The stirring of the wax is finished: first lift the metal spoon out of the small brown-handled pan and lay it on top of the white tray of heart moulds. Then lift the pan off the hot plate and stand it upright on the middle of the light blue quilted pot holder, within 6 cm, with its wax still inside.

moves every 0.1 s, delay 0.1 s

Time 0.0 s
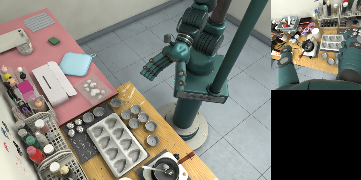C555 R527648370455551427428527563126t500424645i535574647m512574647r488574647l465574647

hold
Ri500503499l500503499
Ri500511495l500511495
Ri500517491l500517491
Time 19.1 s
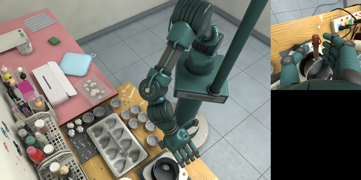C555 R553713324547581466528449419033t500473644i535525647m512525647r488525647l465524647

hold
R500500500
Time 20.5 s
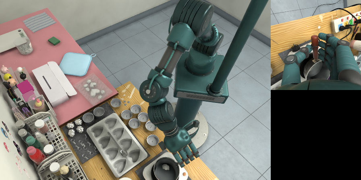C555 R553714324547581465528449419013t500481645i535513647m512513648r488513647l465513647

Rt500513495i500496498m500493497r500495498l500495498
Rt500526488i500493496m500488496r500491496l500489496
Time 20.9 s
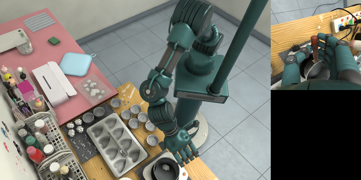C555 R553714324547581465528449419010t500483644i535512646m512512647r488512647l465512647

Ri500488495r500487494
Rt500531482
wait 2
R500495500
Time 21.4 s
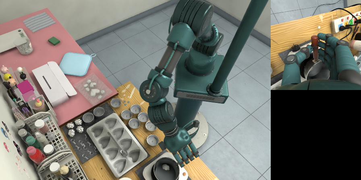C555 R553714324547581466528449419010t500484644i535512646m512512647r488512646l465512647

R500489500
R500480500
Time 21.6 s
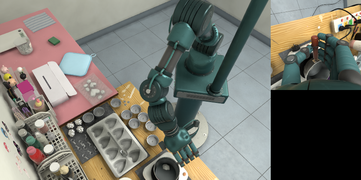C555 R553712324547581466528449418010t500484644i535512646m512512647r488512646l465512647

R498472502499501501500
R491464508499504501500
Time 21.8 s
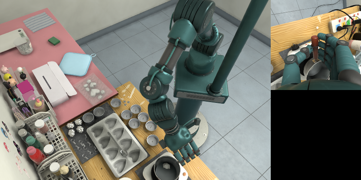C555 R553706325547581465527449418010t500484644i535512646m512512647r488512646l465512647

R482463516499508501500
R471474527500512501500
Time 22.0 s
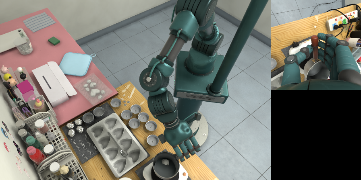C555 R549698328544581462523449417010t500484644i535512646m512512647r488512646l465512647

R464489534500515500500
R461497537500517500500
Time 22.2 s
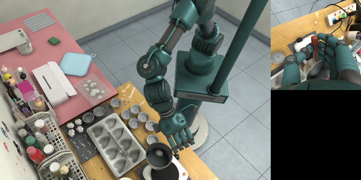C555 R542695335540581457514449415010t500484644i535512646m512512647r488512646l465512647

R460500537500518500500
R460500537500518501500
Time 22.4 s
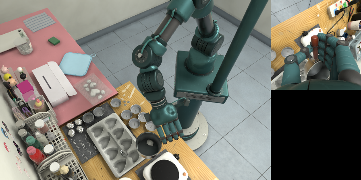C555 R533695342534581452503449414010t500484644i535512646m512512647r488512646l465512647

R460500538500517501500t500531483m500484493
R460500538501517501500
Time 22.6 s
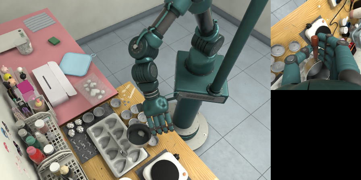C555 R525695350527581448492448415010t500484644i535512646m512512647r488512646l465512647

R461501537501518500500
R460501538500518500500
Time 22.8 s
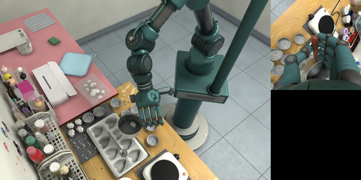C555 R516695358521581446480449416010t500484644i535512646m512512647r488512646l465512647

R460501537500518501500
R461501537501517501500
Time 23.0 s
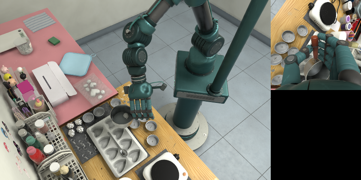C555 R507696366513581443469449420010t500484644i535512646m512512647r488512646l465512647

R461500536501517501500
R460500537500518500500
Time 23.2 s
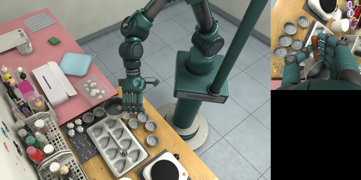C555 R499696374506581442460449424010t500484644i535512646m512512647r488512646l465512647

R460500537500518500500
R461501537500518501500
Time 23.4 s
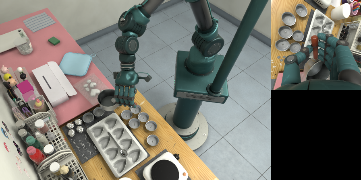C555 R490696381499581441450449430010t500484644i535512646m512512647r488512646l465512647

R460501537501518501500
R461500536501518501500
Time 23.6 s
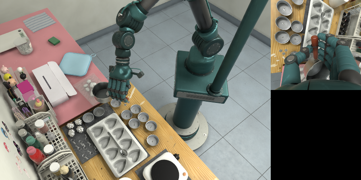C555 R482696389491581442441449437010t500484644i535512646m512512647r488512646l465512647

R460500537501518501500
R460500537500518501500
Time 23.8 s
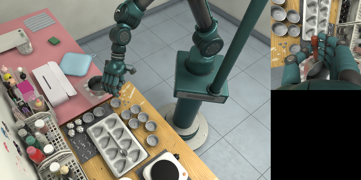C555 R473696397483581444433449446010t500484644i535512646m512512647r488512646l465512647

R460501536500517500500
R460500536500517500500
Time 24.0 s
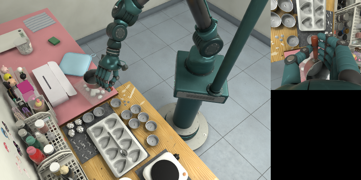C555 R464696405477581446427449454010t500484644i535512646m512512647r488512646l465512647

R460501537501518501500
R460500536501518501500
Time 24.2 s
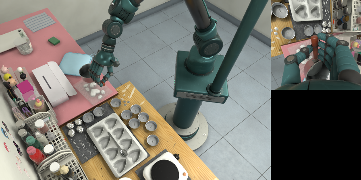C555 R456697413470581450422449464010t500484644i535512646m512512647r488512646l465512647

R460500536501518501500
R460501537501518501500
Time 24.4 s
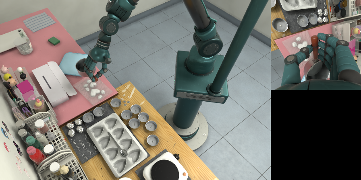C555 R447697421464581455418449475010t500484644i535512646m512512647r488512646l465512647

R461500536501518501500
R460500535500518500500t500530483m500483492
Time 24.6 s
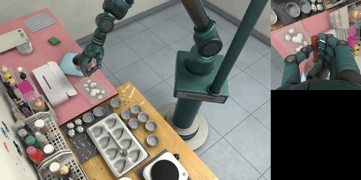C555 R438697428458581460415449485010t500484644i535512646m512512647r488512646l465512647

R460501535500518500500
R460501536501518501500
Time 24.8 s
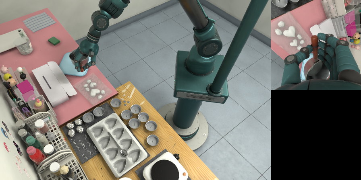C555 R430697436454581465414450497010t500484644i535512646m512511646r488512646l465512647

R460503535501518501500
R462510534501517501500
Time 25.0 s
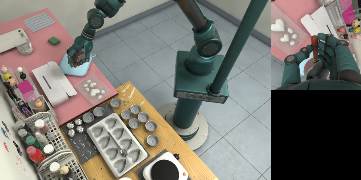C555 R421698444449581472414449508010t500484644i535512646m512511646r488512646l465512647

R464520532501516500500
R472531524501513500500
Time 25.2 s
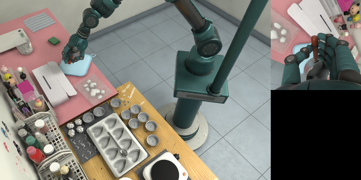C555 R413701451446582478416449518010t500484644i535512646m512511646r488512646l465512647

R481539516501509501500
R490538508
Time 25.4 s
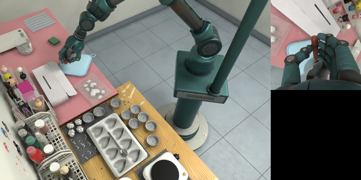C555 R409709455445582482417449524010t500484644i535512646m512511646r488512646l465512647

R496532503500502501500
R500522501
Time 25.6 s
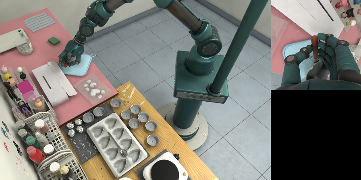C555 R407716455444581483418449525010t500484644i535512646m512511646r488512646l465512647

R501516500
R501510500501500500500
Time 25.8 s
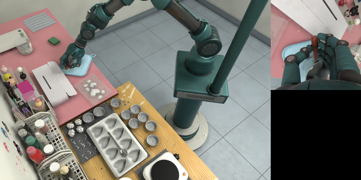C555 R408720456444581483418449525010t500484644i535512646m512511646r488512646l465512647

R500508500
R500505500
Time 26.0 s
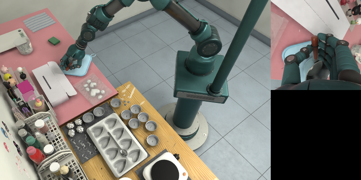C555 R408722456444581483418449525010t500484644i535512646m512511646r488512646l465512647

hold
hold
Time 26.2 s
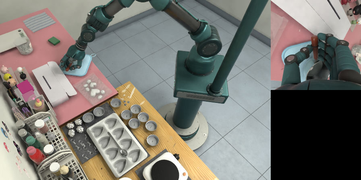C555 R408722456444581483418449525010t500484644i535512646m512511646r488512646l465512647

Rt500523489i500491497m500487495r500490496l500489496
Rt500508497i500497499m500495499r500497499l500496499
R500500500t500499500i500501500m500501500r500501500l500501500
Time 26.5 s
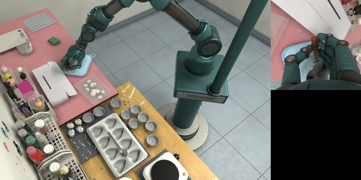C555 R408722456444581483418449525011t500483644i535512646m512512647r488512646l465512647

hold
Ri500501500r500501500
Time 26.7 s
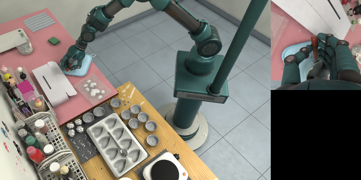C555 R408722456444581483418449525014t500482644i535513647m512513647r488514647l465514647

Rt500499500i500501500m500501500l500501500
Rt500497500i500503500m500503500r500503500l500503500
R501499500t500493499i500509499m500509499r500509499l500509499
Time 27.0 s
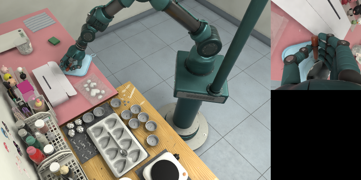C555 R408722456444581483418449525015t500481644i535514647m512514647r488515647l465515647

R503495501t500488500i500511500m500512500r500512500l500511500
R507489502t500487500i500513500m500513500r500513500l500513500
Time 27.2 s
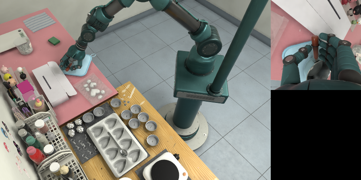C555 R408721456444581483418449525025t500477644i535520646m512520646r488520646l465520647

R512479504t500486500i500512500m500513500r500512500l500512500
R516470505t500487500i500512500m500512500r500512500l500512500
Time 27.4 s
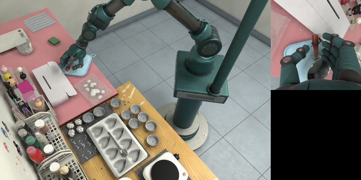C555 R411718456444581483418449525039t500470644i535527646m512528647r488528647l465528647

R519461506t500486500i500512500m500512500r500512500l500512500
R519456506t500486500i500513500m500512500r500512500l500512500
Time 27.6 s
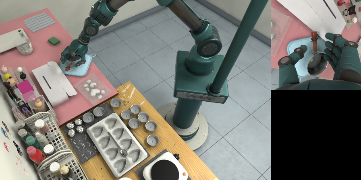C555 R414710458444581483418449525052t500464644i535534646m512534647r488534647l465534647

R518453506t500490500i500509500
R515459504t500495500
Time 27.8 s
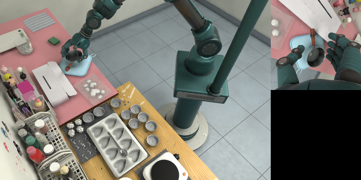C555 R418700459444581483418448525065t500457644i535541646m512541647r488541647l465541647

R510468503
R505479502
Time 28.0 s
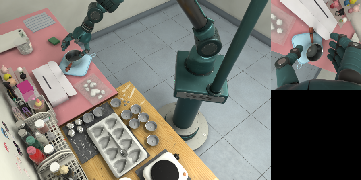C555 R421693460444581483418449525069t500456644i535542646m512543647r488542647l465542647

R502489501
hold
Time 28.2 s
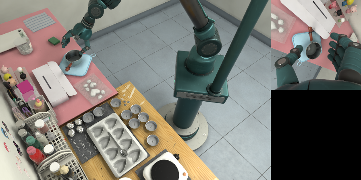C555 R421690460444581483418449525069t500456644i535542646m512543647r488543647l465543647

R500499500
hold
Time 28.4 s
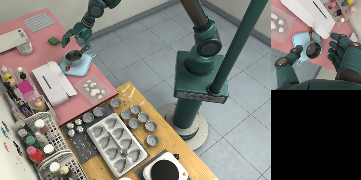C555 R421690460444581483418449525069t500456644i535542646m512543647r488543647l465543647

hold
hold
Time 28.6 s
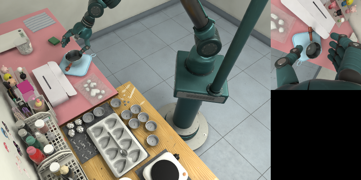C555 R421690460444581483418449525069t500456644i535542646m512543647r488543647l465543647

hold
hold
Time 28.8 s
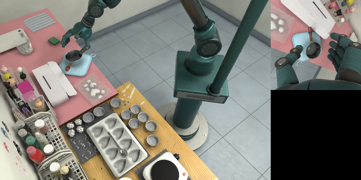C555 R421690460444581483418449525069t500456644i535542646m512543647r488543647l465543647

hold
hold
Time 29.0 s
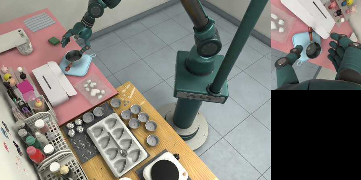C555 R421690460444581483418449525069t500456644i535542646m512543647r488543647l465543647

hold
hold
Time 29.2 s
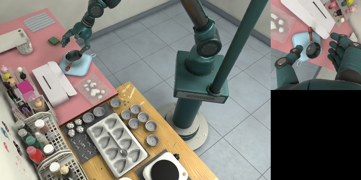C555 R421690460444581483418449525069t500456644i535542646m512543647r488543647l465543647

done
